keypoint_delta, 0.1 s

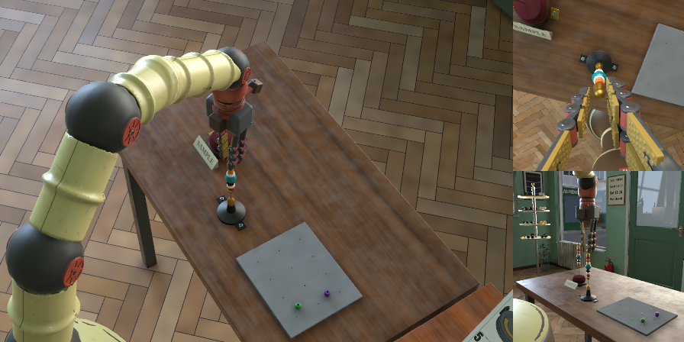R -37 1365 1047, 0 100 -1, 77 0 -64, 22. Camera 1602, 1 81 59, 100 -2 0

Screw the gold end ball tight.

R501500500515499485482499513
